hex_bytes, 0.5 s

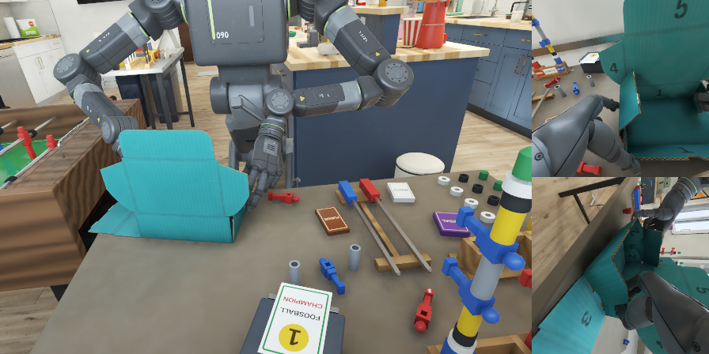R -291 406 606, -10 70 -70, 99 -2 -16, 0, tips 15 44 120, 24 57 125, 4 55 122, -10 43 56, -22 41 51. L -71 391 643, -48 88 -9, -16 1 99, 96, tips 15 12 123, 23 -104 125, 7 -106 125, -10 -40 66, -22 -39 60. Base. Camera 450, -3 48 87, 100 5 0

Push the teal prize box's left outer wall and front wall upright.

800800800800800800FFF8008008008008008008008008008008008008008008008617F582783A7EA7920008017D3817804811811801826802800800800800800800800800800
